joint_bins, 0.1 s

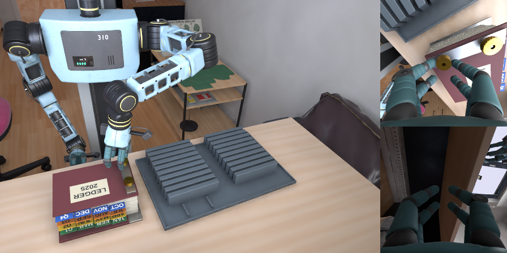R joints -34 8 -30 70 20 67 -30, 267 -111 622, 98 15 13, -15 12 98, 16, tips 19 -16 131, 19 17 131, -19 16 131, -19 -16 131. L joints 100 26 -104 92 -76 74 46, 477 46 858, -4 -13 -99, 96 -28 0, 27, tips 18 22 131, 19 -22 131, -19 -22 131, -19 22 131. Torso joints 600. Base. Camera 1111 73 1438, -77 23 -59, 25 97 6

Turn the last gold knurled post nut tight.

128 128 128 128 128 128 128 38 128 128 128 128 128 128 128 128 128 128 128 128 133 127 123 130 126 123 172 61 128 128 128 128 128 128 128 128 128 128 128 128 128 128 128 128
